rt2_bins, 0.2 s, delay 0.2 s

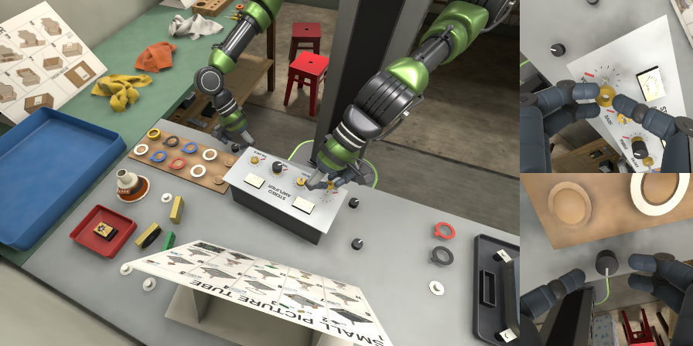R 401 -230 24, 0 -5 -100, 1 -100 5, 42, tips 0 -30 129, 12 30 131, -12 29 131. L 482 116 160, 0 0 -100, 86 -50 0, 11, tips 0 14 130, 12 -15 130, -12 -13 130. Base. Camera 852 185 703, -48 -34 -81, -54 84 -4

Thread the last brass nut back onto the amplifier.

0 128 128 124 128 128 128 202 128 131 127 128 124 128 128 124 128 129 128 120 128 128 128 255 128 126 127 128 129 130 128 130 128 128 128 128
